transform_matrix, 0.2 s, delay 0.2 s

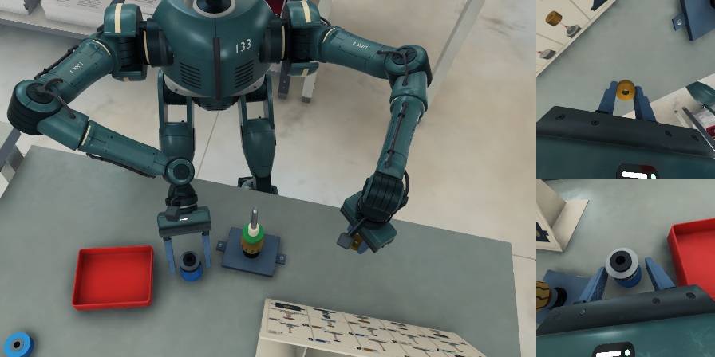R 552 -86 36, 77 6 -63, 8 -100 0, 67. L 562 273 115, -1 0 -100, -89 -45 1, 29. Base. Camera 964 -27 1037, -53 12 -84, 11 99 7
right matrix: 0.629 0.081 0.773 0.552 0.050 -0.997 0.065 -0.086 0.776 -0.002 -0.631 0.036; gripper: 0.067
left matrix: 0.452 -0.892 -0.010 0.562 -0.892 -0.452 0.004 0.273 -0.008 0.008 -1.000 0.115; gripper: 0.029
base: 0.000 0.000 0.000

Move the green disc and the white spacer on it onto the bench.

right matrix: 0.628 0.082 0.774 0.534 0.050 -0.997 0.065 -0.072 0.776 -0.002 -0.630 0.116
left matrix: 0.452 -0.892 -0.010 0.561 -0.892 -0.452 0.004 0.273 -0.008 0.007 -1.000 0.115; gripper: 0.020
